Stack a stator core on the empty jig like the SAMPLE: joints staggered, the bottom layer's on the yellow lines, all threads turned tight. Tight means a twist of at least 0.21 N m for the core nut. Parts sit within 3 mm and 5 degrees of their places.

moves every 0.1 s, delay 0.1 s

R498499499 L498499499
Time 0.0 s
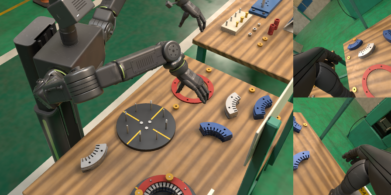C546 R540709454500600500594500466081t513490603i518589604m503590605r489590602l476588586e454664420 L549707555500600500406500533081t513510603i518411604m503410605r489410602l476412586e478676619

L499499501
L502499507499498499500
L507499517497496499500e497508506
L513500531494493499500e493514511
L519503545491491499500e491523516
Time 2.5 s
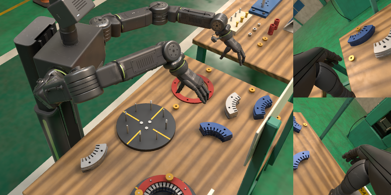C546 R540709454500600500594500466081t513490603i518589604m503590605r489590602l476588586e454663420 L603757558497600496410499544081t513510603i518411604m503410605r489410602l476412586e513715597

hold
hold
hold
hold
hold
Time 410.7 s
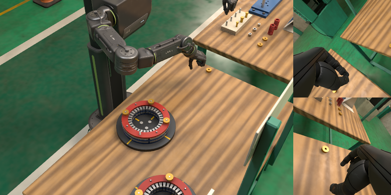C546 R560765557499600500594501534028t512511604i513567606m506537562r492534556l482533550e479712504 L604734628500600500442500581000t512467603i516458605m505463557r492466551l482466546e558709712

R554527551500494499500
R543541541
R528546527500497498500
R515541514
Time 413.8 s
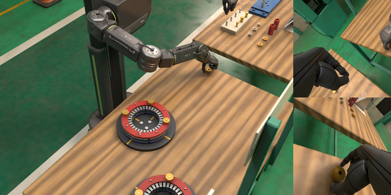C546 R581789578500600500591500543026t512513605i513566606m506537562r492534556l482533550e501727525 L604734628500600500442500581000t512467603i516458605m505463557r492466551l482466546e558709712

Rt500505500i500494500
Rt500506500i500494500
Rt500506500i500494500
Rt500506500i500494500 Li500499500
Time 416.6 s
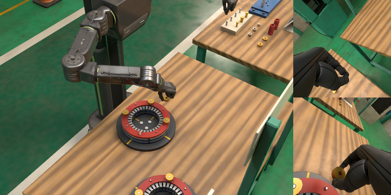C546 R521761499501600500591499542013t513521605i512556605m506538553r491535547l482535542e427714497 L604734628500600500442500581000t512467603i516458605m505463557r492466551l482466546e558709712

R449500435e478499505
R450501436
R452505439
R457509445
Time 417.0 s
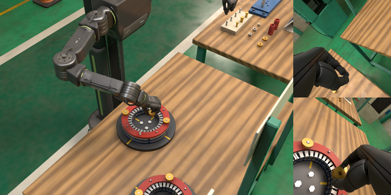C546 R503761476501600500591499543013t513521605i512556605m506538553r491535547l482535542e419714499 L604734628500600500442500581000t512467603i516458605m505463557r492466551l482466546e558709712

R466515457
R476517469 Li500499500
R486514483
hold
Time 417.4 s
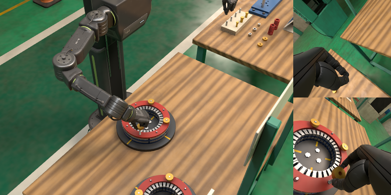C546 R493766462501600500590499543013t513521605i512557605m506538553r491535547l482535542e418715499 L604734628500600500442500581000t512467603i516458605m505463557r492466551l482466546e558709712

hold
hold
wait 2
R499499501500501500500
R500499502
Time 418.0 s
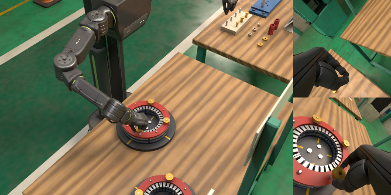C546 R492767461500600500591500542013t513521605i512557605m506538553r491535547l482535542e418716499 L604734628500600500442500581000t512467603i516458605m505463557r492466551l482466546e558709712

hold
Li500499500
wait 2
R500500501
R502502500
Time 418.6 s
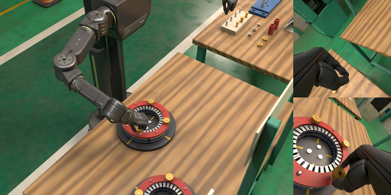C546 R492767461500600500591500542013t513521605i512557605m506538553r491535547l482535542e418716499 L604734628500600500442500581000t512467603i516458605m505463557r492466551l482466546e558709712

R502503500
R502505500
R501505501
R500506501
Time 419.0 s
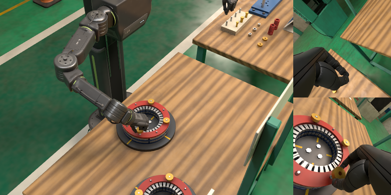C546 R492769461500600500591500542013t513521605i512557605m506538553r491535547l482535542e419716499 L604734628500600500442500581000t512467603i516458605m505463557r492466551l482466546e558709712

R499505501
R499505501 Li500499500
R499505501
R500506501
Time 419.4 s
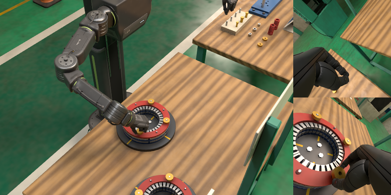C546 R492771461500600500591500542013t513521605i512557605m506538553r491535547l482535542e419716499 L604734628500600500442500581000t512467603i516458605m505463557r492466551l482466546e558709712

R500505501
hold
hold
hold
R492499486t500514496i503485495r500501500
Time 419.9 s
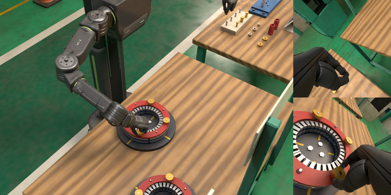C546 R492772461500600500591500542013t513521605i512556605m506538553r491535547l482535542e419717499 L604734628500600500442500581000t512467603i516458605m505463557r492466551l482466546e558709712

R485499474t500505499i501495499
R480499471t500499500i500499500r500499500
R477500478t500493501i500497499r500499500 Li500499500
R478500497t500493501i501498499
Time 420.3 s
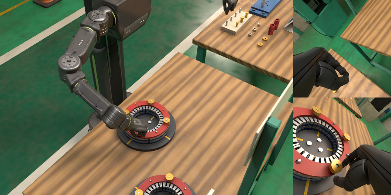C546 R490772456500600500591500542011t513526604i512561606m506538553r492536547l482535542e422718498 L605734628500600500442500581000t512467603i516458605m505463557r492466551l482466546e558709712

R481499513t500494501i500502500m500500501r500500501l500500501
R488499526t500491500i500508500m500499504l501498502
R495499531i500509500m500500505r500499505l500499503
R504500527i501512501m499500505r500499504l501498503
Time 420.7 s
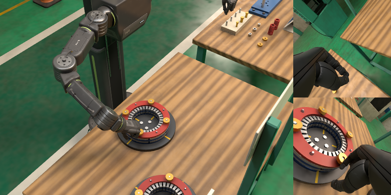C546 R483772456500600500591500541018t513517605i512558605m506538554r492535548l482534543e416717500 L604734627500600500442500581000t512467603i516458605m505463557r492466551l482466546e558709712

R510500518i500514501m499500505l500499504
R514500501i500513500r500500502
R514500487i500505500m500499503l500500502e521500492
R508499475i500498500r500500502
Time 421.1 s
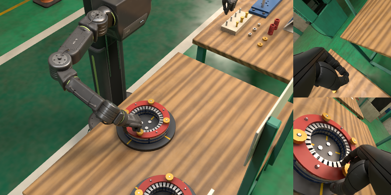C546 R486772463500600500591500542029t513512604i513570605m505537561r492534552l482532548e413717501 L604734628500600500442500581000t512467603i516458605m505463557r492466551l482466546e559709712

R502499470i499494500l501500502 Li500500499
R494499473i499490500r500500502 Li500500499
R488500483i499486500 Li500499500
R485500500i500487500
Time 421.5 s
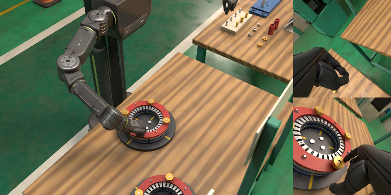C546 R488772455500600500591500542032t513511604i512575605m505536562r492534554l482532550e421717498 L604734628500600500442500581000t512467603i516459605m505463557r492466551l482466546e558708712

R485499515i500495500 Li500499500
R490499527i500501500
R496499532i501504500
R505500529i501508501
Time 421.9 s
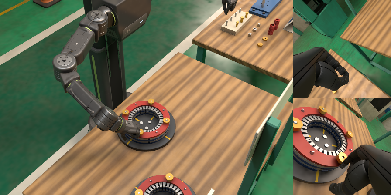C546 R484772455500600500591500541025t513512604i512561605m505536562r492534555l482532550e416716500 L604734627500600500442500581000t512467603i516459605m505463557r492466551l482466546e558709712

R511500519i500511501
R514501502i500511501
R513500486i500502500
R508500475
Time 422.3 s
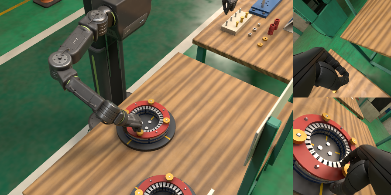C546 R486772463500600500591500542028t513512604i513569606m505536562r492534555l482532550e413716501 L604734628500600500442500581000t512467603i516459605m505463557r492466551l482466546e558708712

R502500469i499496499
R495500473
R488500482i499487500
R484500500i500487500
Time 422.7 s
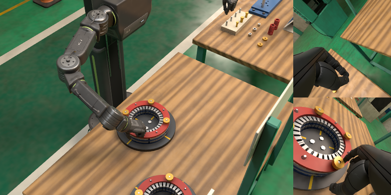C546 R488772456500600500591500542032t513512604i513576605m505536562r492534555l482532550e422718498 L604734628500600500442500581000t512467603i516459605m505463557r492466551l482466546e558708712

R484499515
R490499527i500500501
R497499532i500504501 Li500499500
R505500528i501508501
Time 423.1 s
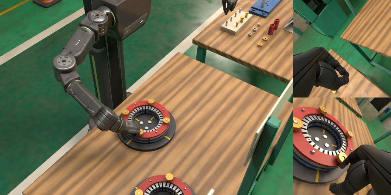C546 R484772455500600500591500541024t513511604i512561605m505536562r492534555l482532550e416717500 L604734627500600500442500581000t512467603i516459605m505463557r492466551l482466546e558709712

R511500519i500511501
R514500502i500511500
R513500487i500504500
R508500475i499500500e526500491
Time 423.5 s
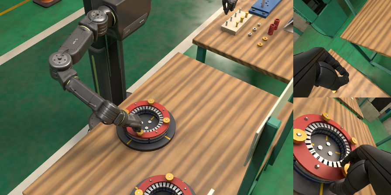C546 R486773463500600500591500542028t513512604i513568606m505536562r492534555l482532550e413717501 L604734628500600500442500581000t512467603i516459605m505463557r492466551l482466546e558708712

R502500469i499496500
R495500472
R488500481i499487500
R484500499i500487499
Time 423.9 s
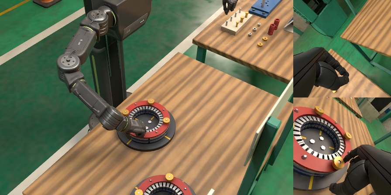C546 R488773455500600500591499542032t513511604i512575605m505536562r492534555l482532550e422717498 L604734628500600500442500581000t512467603i516459605m505463557r492466551l482466546e558709712

R485499515i500495499
R490498528i500501500 Li500498500
R497499532i501504501 Li500498500
R505500529i501508501 Li500499500
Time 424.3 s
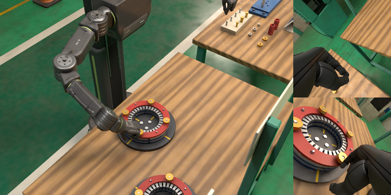C546 R483773456501600500591500541024t513512604i512560604m505536562r492534555l482532550e416716500 L604734627500600500442500581000t512467603i516458605m505463557r492466551l482466546e558709712

R511500519i500511501
R514500502i500511501
R513500487i500503500
R508500475i500499500
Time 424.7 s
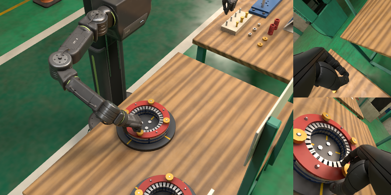C546 R486773463500600500591500542028t513512604i513569605m505536562r492534555l482532550e413716501 L604734628500600500442500581000t512467603i516458605m505463557r492466551l482466546e558708712

R502500469i499496500
R495500473i499491500
R488500482i499486500
R484500499i500486500
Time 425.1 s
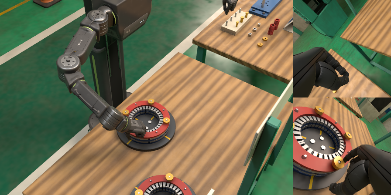C546 R488773455500600500591500542032t513511604i513575605m505536562r492534555l482532550e422717498 L604734628500600500442500581000t512467603i516458605m505463557r492466551l482466546e558709712

R484499515i500491500
R490499527i499500500
R497499532i500504500
R505500528i500508501
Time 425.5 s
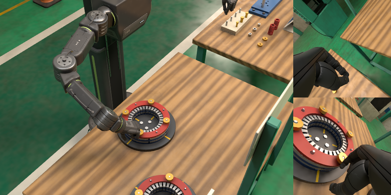C546 R483773456500600500591500541023t513512604i512559605m505536562r492534555l482532550e416717500 L604734627500600500442500581000t512467603i516458605m505463557r492466551l482466546e558709712

R511500518i500511501
R514500502i500511501
R513500487i500505500 Li500499500
R508500475i500501500
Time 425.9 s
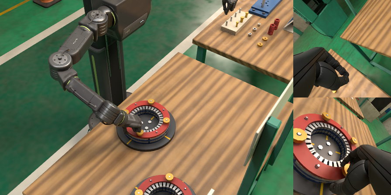C546 R485773463500600500591500542027t513512604i513566605m505536562r492534555l482532550e413716501 L604734628500600500442500581000t512467603i516458605m505463557r492466551l482466546e559708712

R502500469i499497500
R495500472i499492500
R488500482i499487500
R484500500i500487499
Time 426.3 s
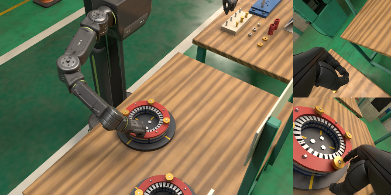C546 R488773456500600500591500542033t513512604i513577605m505536562r492534555l482532550e421718498 L604734628500600500442500581000t512467603i516458605m505463557r492466551l482466546e558709712

R485499515
R491499527i500499500
R497499532i500503501
R505500529i500507501 Li500499500
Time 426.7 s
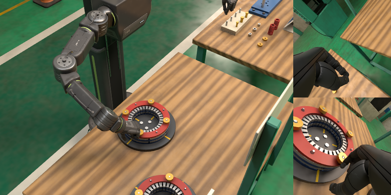C546 R483773456500600500591500541024t513511604i512559604m505536562r492534555l482532550e416717500 L604734627500600500442500581000t512467603i516458605m505463557r492466551l482466546e558709712

R510500519i500510502
R514500502i500511501e511499495
R513500488i500504500e519498493
R509500486e519499493
